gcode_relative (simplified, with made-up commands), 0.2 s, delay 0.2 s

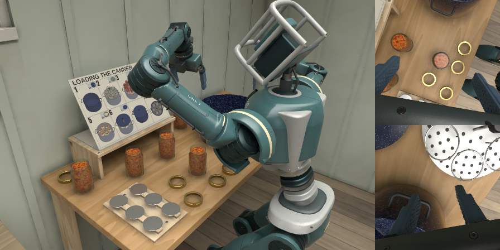R 383 -580 215, -1 0 -100, -81 -58 0, 54. L 377 47 403, 6 -35 -93, -99 -16 -1, 110. Base. Camera -295 880 765, 56 -69 -45, -77 -64 1

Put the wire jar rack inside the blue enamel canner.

T1 G91 G1 X-20.7 Y-44.8 Z-8.5 A-0.1 B0.3 C-5.4 S53.6
